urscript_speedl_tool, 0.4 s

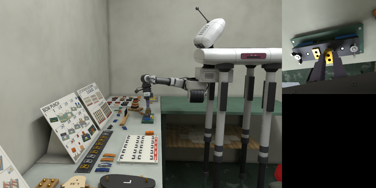R 52 428 1711, 7 99 -14, 9 13 99, 17. Base. Camera 516, 0 18 98, 100 1 0

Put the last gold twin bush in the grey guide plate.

speedl(in_tool([0.005, 0.009, 0.013, 0.00, 0.00, 0.00]), a=5)
rq_move(255)
set_base([0.000, 0.000, 0.000])
